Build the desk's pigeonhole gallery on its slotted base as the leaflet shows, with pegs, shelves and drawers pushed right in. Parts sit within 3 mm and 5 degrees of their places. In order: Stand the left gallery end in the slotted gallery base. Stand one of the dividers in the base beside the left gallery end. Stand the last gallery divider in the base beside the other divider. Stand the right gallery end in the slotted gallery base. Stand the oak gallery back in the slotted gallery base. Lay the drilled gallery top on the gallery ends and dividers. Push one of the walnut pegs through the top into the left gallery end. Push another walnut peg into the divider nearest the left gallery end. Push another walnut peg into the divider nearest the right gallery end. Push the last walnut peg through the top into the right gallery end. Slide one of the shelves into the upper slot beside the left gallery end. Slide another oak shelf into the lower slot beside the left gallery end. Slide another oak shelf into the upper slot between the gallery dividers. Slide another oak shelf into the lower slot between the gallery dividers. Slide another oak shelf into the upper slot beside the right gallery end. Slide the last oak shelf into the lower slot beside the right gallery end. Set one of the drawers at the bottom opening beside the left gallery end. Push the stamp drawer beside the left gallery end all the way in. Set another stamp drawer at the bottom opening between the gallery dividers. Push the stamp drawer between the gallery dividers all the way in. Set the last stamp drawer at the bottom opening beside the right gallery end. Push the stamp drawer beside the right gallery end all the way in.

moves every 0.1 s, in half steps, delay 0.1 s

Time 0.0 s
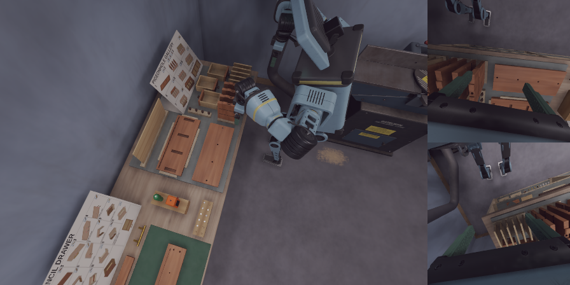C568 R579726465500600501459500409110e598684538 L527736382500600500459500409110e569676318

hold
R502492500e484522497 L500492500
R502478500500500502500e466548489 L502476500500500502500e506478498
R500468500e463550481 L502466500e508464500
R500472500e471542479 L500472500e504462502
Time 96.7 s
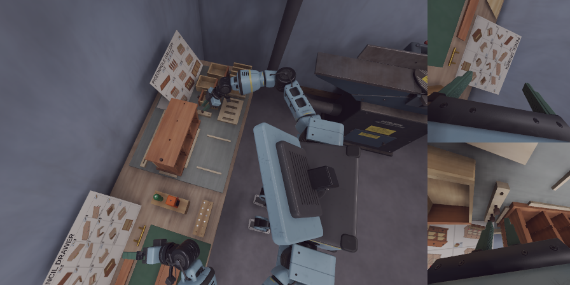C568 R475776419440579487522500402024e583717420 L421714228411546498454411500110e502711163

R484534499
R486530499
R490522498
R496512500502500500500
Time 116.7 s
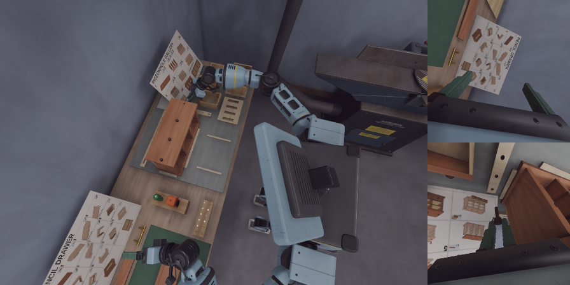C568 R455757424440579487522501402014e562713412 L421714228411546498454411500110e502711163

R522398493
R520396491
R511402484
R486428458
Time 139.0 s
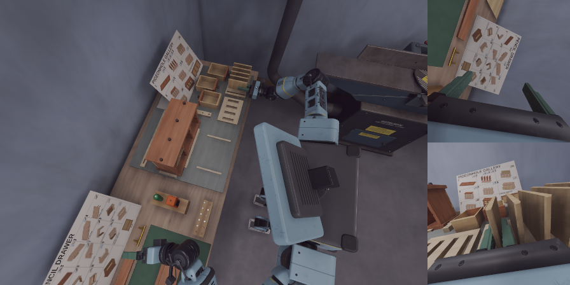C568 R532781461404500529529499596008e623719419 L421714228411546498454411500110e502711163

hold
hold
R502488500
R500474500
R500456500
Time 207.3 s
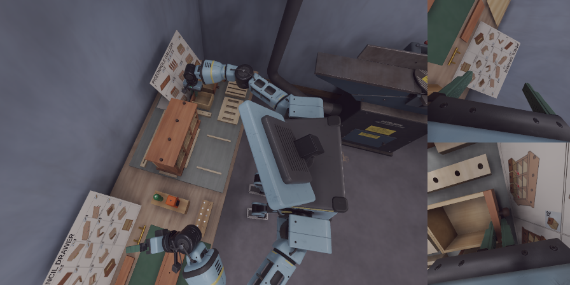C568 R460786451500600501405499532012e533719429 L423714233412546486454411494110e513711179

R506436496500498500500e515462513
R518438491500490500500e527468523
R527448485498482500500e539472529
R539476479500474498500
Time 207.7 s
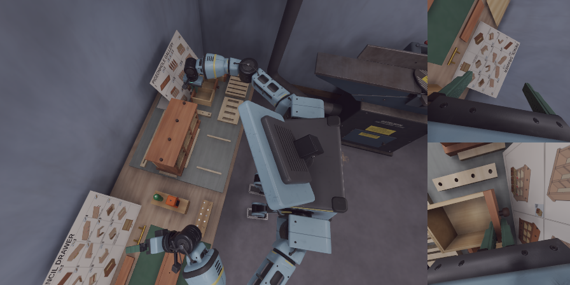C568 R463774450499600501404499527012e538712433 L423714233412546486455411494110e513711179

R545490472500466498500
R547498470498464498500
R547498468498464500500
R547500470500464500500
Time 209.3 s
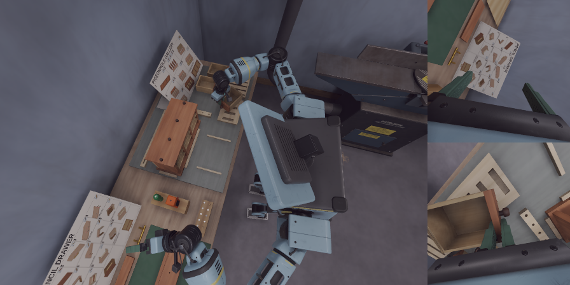C568 R503772424499600501432501427012e575711449 L423714233412546486455411494110e513711179

R508500494
R500500500500500500500
hold
R502498496502498500500
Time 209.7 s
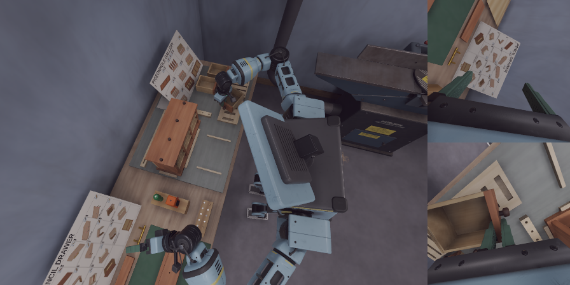C568 R505772422499600501437500423012e578712449 L423714233412546486454411494110e513711179

R513498481502484498500
R525500467500470498500
R524502457500466500500
R516502449500464500500
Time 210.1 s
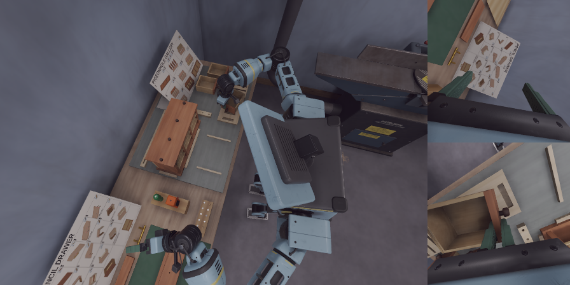C568 R509772417500600501449501414012e579712449 L423714233412546486455411494110e513711179

R506502444500464498500
R498504438500464498500
R489504432500464498500e450490492
R483504429500464500500e435488484
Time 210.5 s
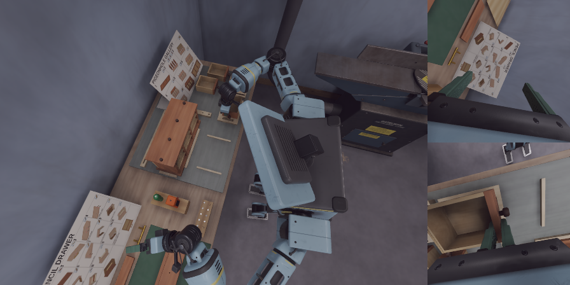C568 R510773404500600501475501403012e574712448 L423714233412546486455411494110e513711179

R479504427500464500500e431492481
R479506425500464500500e429496477
R479504427500464500500e429494473
R479506427500464498500e427496469
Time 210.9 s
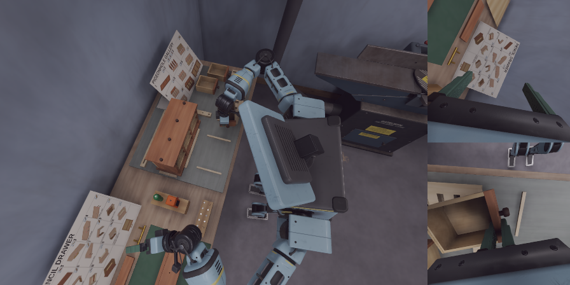C568 R505774386500600501506501400012e555710443 L423715233412546486454411494110e513711179

R477504427500464500500e426498461
R477504427500464500500e430498459
R479506425500464500500e432498457
R481506425500464500500e434500452
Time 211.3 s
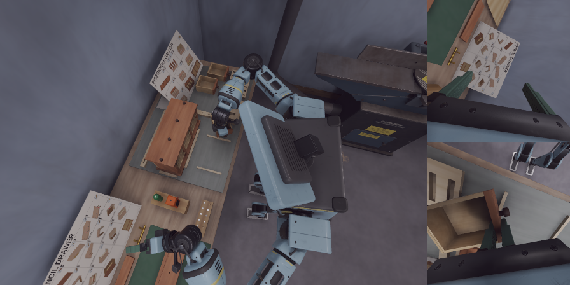C568 R500775371500600501530501405012e543709436 L423714233412546486455411494110e513711179

R479504427500464500500e438500448
R477504427500464500500
R479506427500464500500
R479506427500464500500
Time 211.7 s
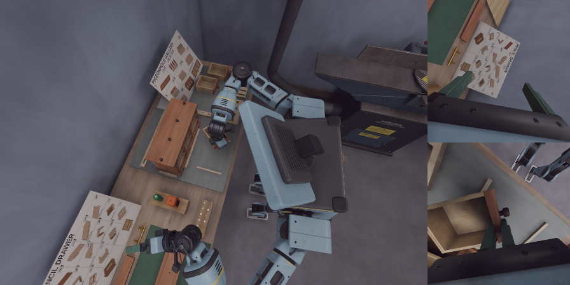C568 R495777355500600501556501417012e529710425 L423714233412546486455411494110e513711179

R479504425500464500500
R479504425500466500500e453500434
R479504427500466500500e457498434
R477504427500464500500e461502433
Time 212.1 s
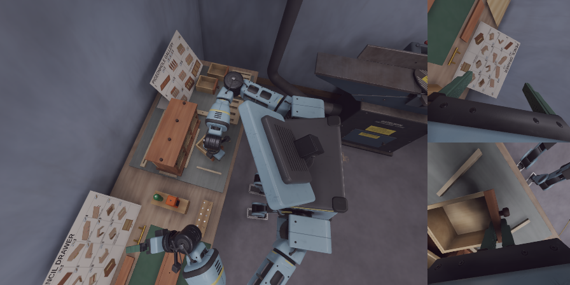C568 R491778338500600501576500435012e518711411 L423714233412546486455411494110e513711179

R475506429500464500500e467506433
R472506435500466502500
R466510451500470502500
R461514467500476500500
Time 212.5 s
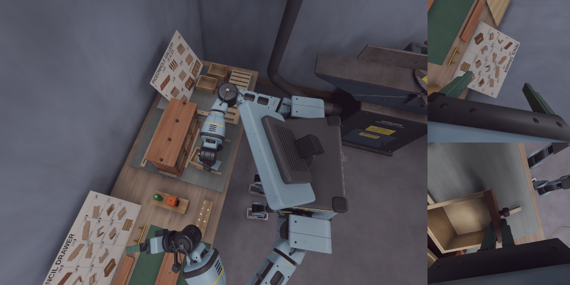C568 R485780323500600501591500458012e510712396 L423714233412546486455411494110e513711179

R465510481500484500500
R476508489500488502500
R484504495
R492502498500498500500
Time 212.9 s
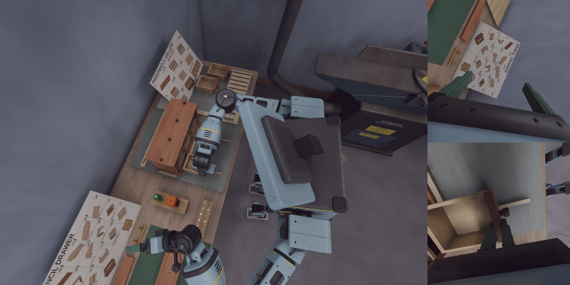C568 R478782319500600501595500469012e508715389 L423714233412546486454411494110e513711179

R496500498
R498500500500500502500
R500498500
hold
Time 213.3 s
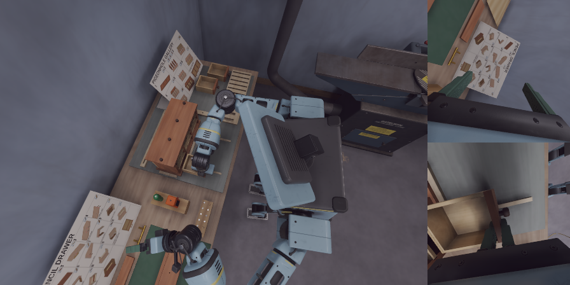C568 R477783319500600501595500470012e507715388 L423714233412546486455411494110e513711179

hold
hold
R494502502
R488504504500498502500
R484502505
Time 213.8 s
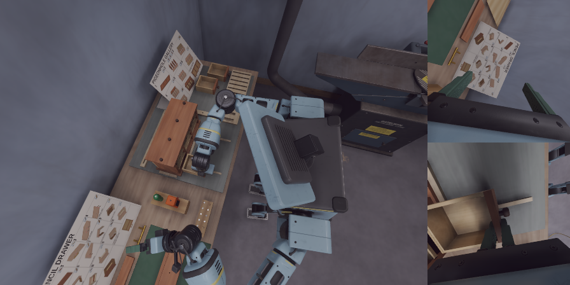C568 R477783319500600501595501470012e508715388 L423714233412546486455411494110e513711179

R482500505
R484500505
R488500502
R492500502
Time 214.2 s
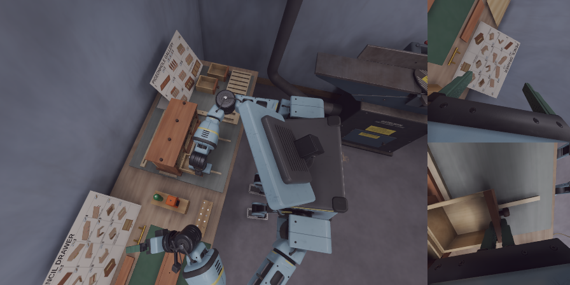C568 R473783320499600501596501471012e507716388 L423714233412546486455411494110e513711179

R494500502
hold
hold
hold
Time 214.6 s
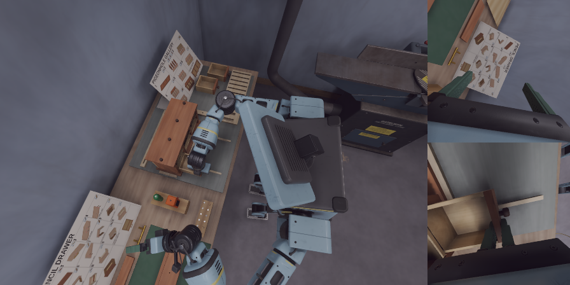C568 R472783321499600501596501471012e507716388 L423714233412546486455411494110e513711179

R492498502
R480498505498500500500
R466498509
R456500514e496496490
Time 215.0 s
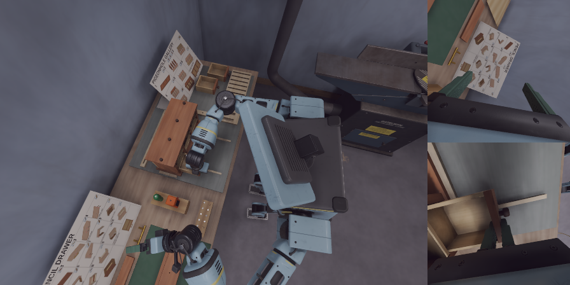C568 R469783321499600500596500471012e507716388 L423714233412546486455411494110e513711179

R462500511
R474500507500500500510
R486498505
hold
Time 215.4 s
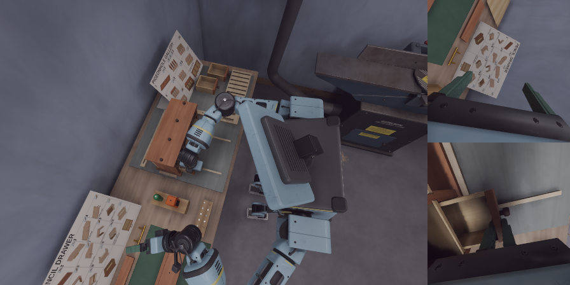C568 R461783324500600500596500471021e507716386 L423714233412546486455411494110e513711179

hold
hold
R500490500
R500476500500500502500
R504460498502500506500
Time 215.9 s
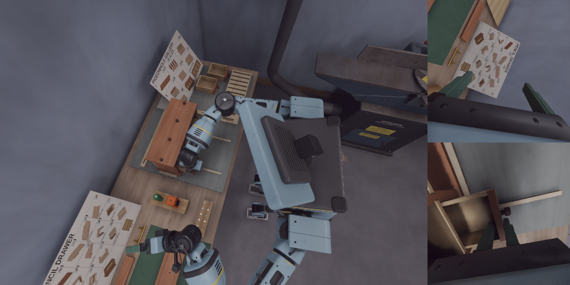C568 R461782324500600500596500471022e507716386 L423714233412546486455411494110e513711179

R510452498504500512500
R518466495507500522500
R524488493511500530500
R526498491511500532500e504470504
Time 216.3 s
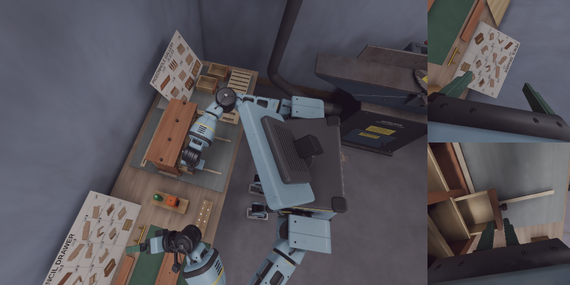C568 R464774323489599503595511471022e507710388 L423714233412546486455411494110e513711179

R526498491511500534500
R520508495511500536500
R510526498511500534500
R500538500509500532500
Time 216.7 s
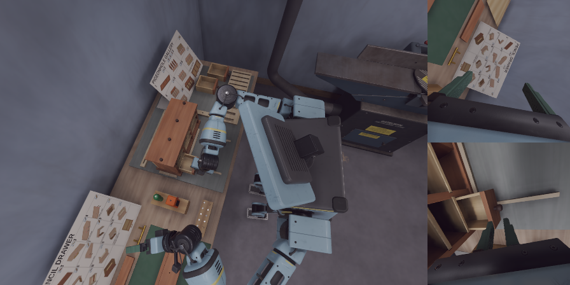C568 R469774321464593511589538473022e508705388 L423714233412546486455411494110e513711179

R492544502509500530500
R474532507507498520500
R458514512502498510500
R447504518e500500504
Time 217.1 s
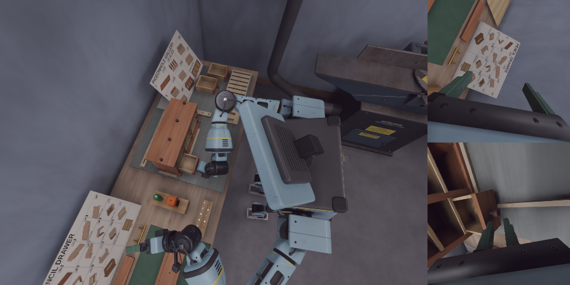C568 R467782322446582517579557477022e506709384 L423714233412546486455411494110e513711179

R445504518e500498504
R447500516
R451498516
R462500511
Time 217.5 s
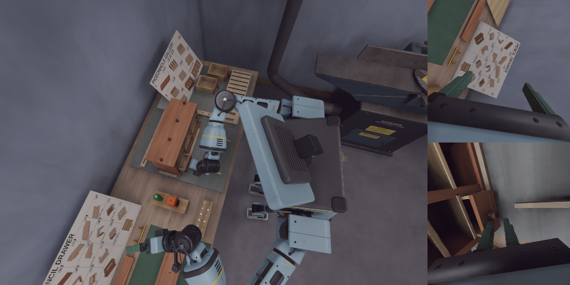C568 R455783325444581517578558477022e506709385 L423714233412546486455411494110e513711179

R472500509
R482500505
R490500502
hold
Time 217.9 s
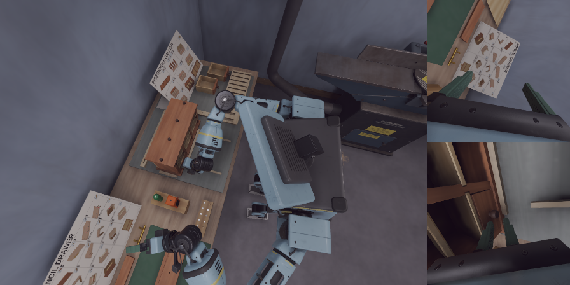C568 R449783327445581517578558477022e507710385 L423714233412546486455411494110e513711179

hold
R510494500
R524488497
R548476496
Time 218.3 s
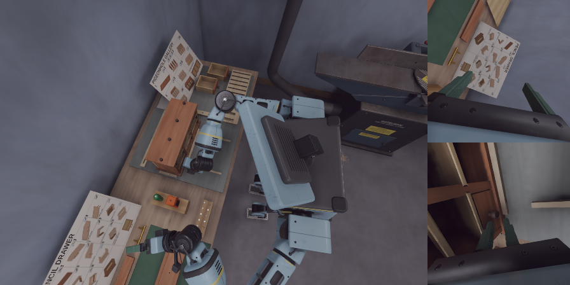C568 R449782327444581517578558477022e507710385 L423714233412546486455411494110e513711179

R566468500500500500508e507468518
R571470529500502496500e516466541
R566478564498502492500e527474571
R553486588496500488500e540480593
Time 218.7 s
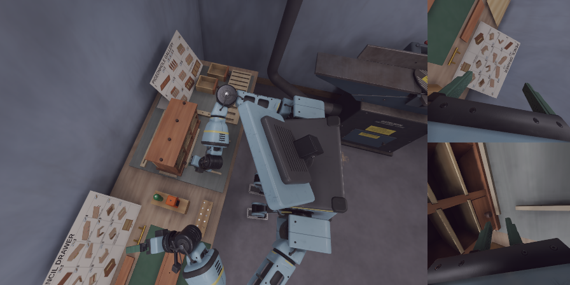C568 R462776329445582517578557477030e509704391 L423714233412546486455411494110e513711179

R544496600497500486500e550484602
R540496603498500488500e558488598
R540498601498500488500e566494598
R540496601495500486500e574496591
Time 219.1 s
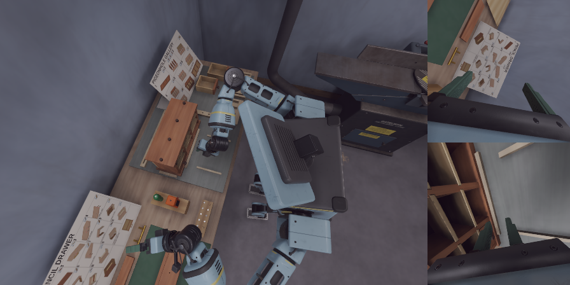C568 R472774350452587514583550475030e519700412 L423714233412546487455411494110e513711179

R538496603495500486500e581496585
R538496603498500488500e587500579
R538496601498502488500e591502571
R540498601498502488500e594506562
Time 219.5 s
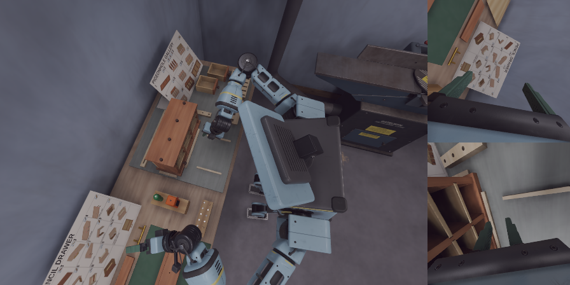C568 R481773373460591512587541474030e537700431 L423714233412546487455411494110e513711179

R538496601498500488500
R538496601496500488500
R538496601496500488500
R536496601498500488500
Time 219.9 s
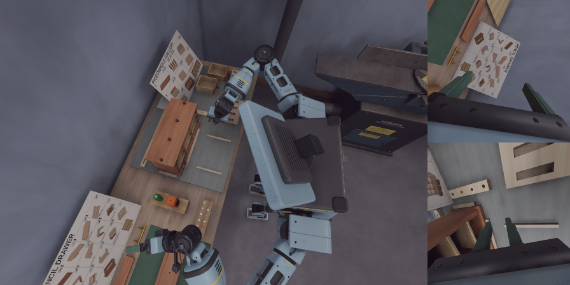C568 R490772395469595509590533473030e559703444 L423715233412546486455411494110e513711179

R534496603498500488500
R526500605497500486500
R514502606497500486500
R500504604497500486500
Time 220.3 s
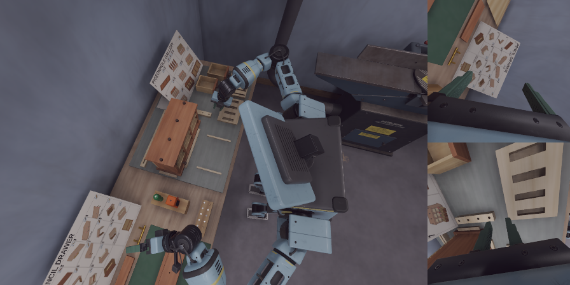C568 R497772418478597506593523472030e578708449 L423714233412546486455411494110e513711179

R490508604495500484500e494494500
R484510605495500484500e476488497
R478508603497500486500e462490493
R479506591498500488500e460492494
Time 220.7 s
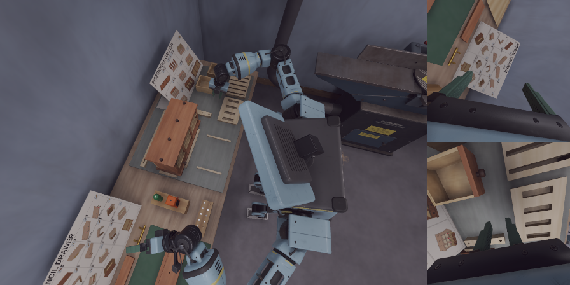C568 R496774441489599503595511471030e578708449 L423715233412546486454411494110e513711179

R483506577498500490500e458494492
R488506556500500492500e466500493
R491502534500500496500e476498495
R497504520500500496500e486496495
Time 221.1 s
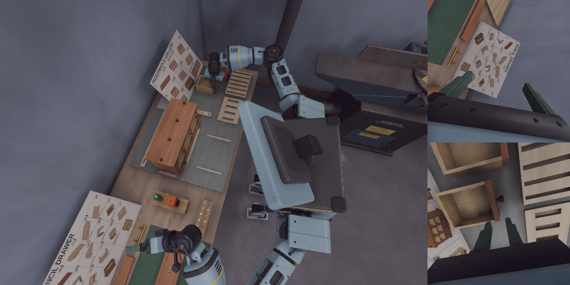C568 R492775459497600500596503471030e569706447 L423714233412546486455411494110e512711179

R498498510e492498498
hold
hold
hold
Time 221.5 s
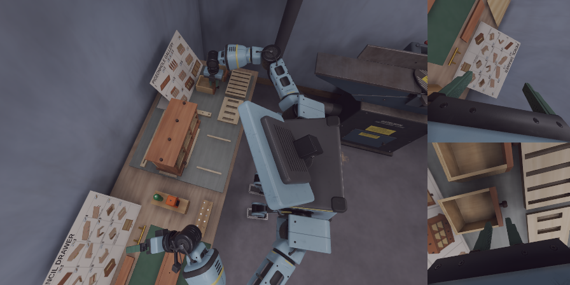C568 R492776461500600500596500471030e567706447 L423715233412546486454411494110e512712179

R500502500
R500504500
R502512502502502500500
R504524504502502498500
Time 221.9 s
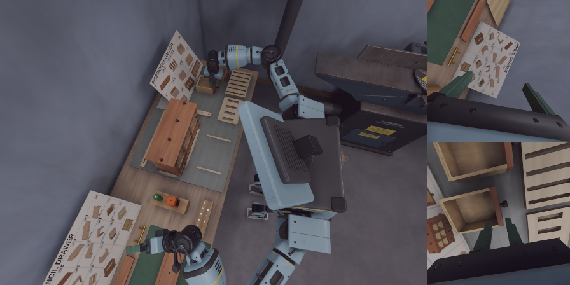C568 R492776461499600501596501471030e567707447 L423714233412546486455411494110e512712179

R504542504
R502552502
R500546500502502500500
R500530500
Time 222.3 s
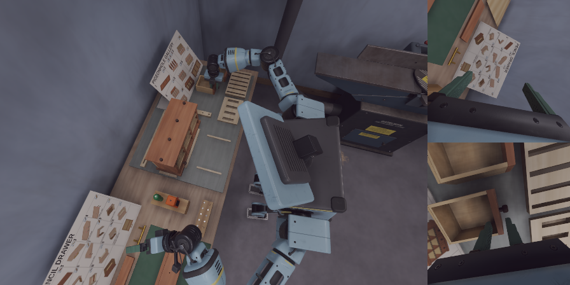C568 R493784462500600501596500471030e566709447 L423714233412546486455411494110e512712179

R500516500500500500500
R500504500
hold
R500500500500500500470
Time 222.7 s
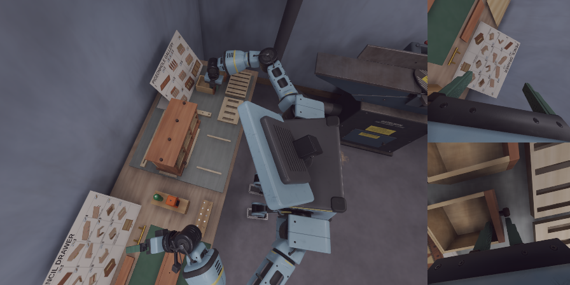C568 R493788462500600502595500470030e565710446 L423714233412546486455411494110e512712179

hold
hold
hold
R500498500
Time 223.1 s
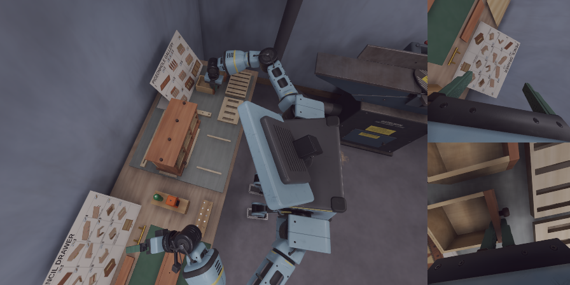C568 R493788462500600502595500470012e565710446 L423714233412546486455411494110e512712179

R500488500
R502474496
R513464477
R526462457e540486508
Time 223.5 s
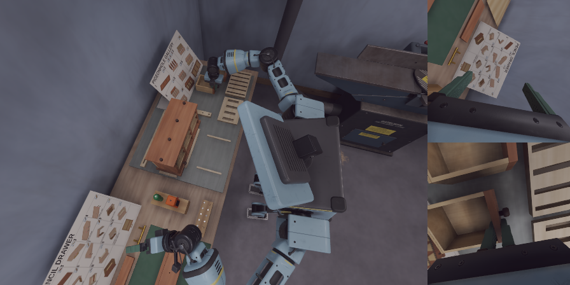C568 R493785462500600502595500470012e566710447 L423714233412546486455411494110e512712179

R542474434e550490510
R553488418
R561500410
R557496408
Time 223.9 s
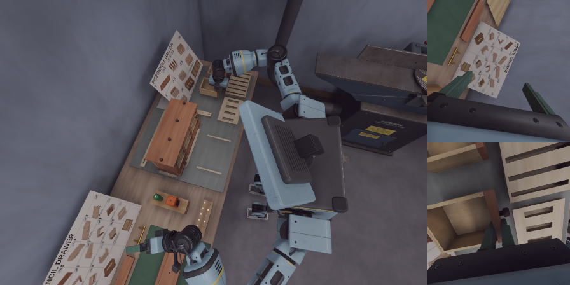C568 R501780448500600502595500470012e576708449 L423715233412546486454411494110e513711179

R548496404
R534496401
R512500397500500498500
R490500394e438480492
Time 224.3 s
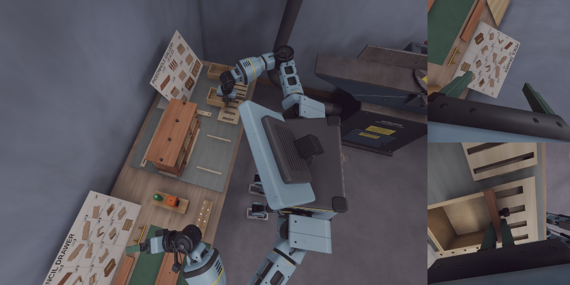C568 R512779427500600502595501470012e584711450 L423714233412546486455411494110e513711179

R476500395e419470487
R468500397
R468502397
R468500397
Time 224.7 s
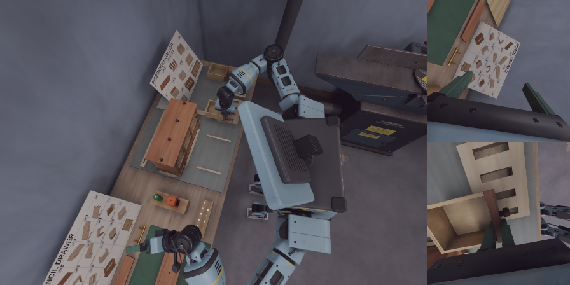C568 R506780401501600502595500470012e562704445 L423714233412546486454411494110e512711179

R466500397e402482456
R466500397e404480448
R466500399e408486439
R466500399e411490433
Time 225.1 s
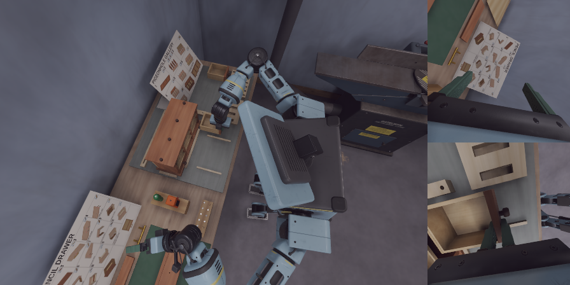C568 R500780381501600502595500470012e545701437 L423714233412546486455411494110e512711179

R468502397e415496427
R468502399e423502425
R465502411e435502426
R467508429e450504436
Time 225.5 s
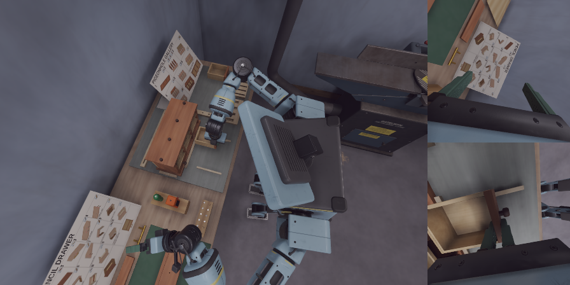C568 R492781358501600502595500470012e527700421 L423714233412546486455411494110e512711179

R474510453
R481510473
R487506486
R494502494
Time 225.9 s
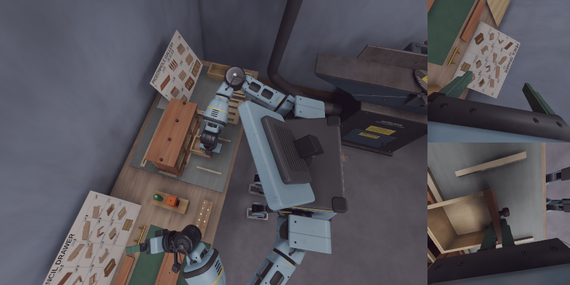C568 R486783347501600501595500470012e518702411 L423715233412546486454411494110e513711179

hold
hold
hold
R492498500
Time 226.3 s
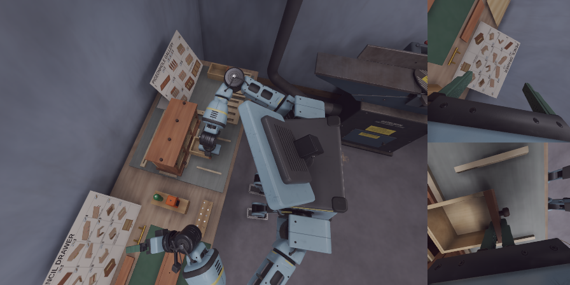C568 R486783346501600501595500470012e518702410 L423714233412546486455411494110e513711179

R484498503500498502500
R482500505
R482500505
R486498505
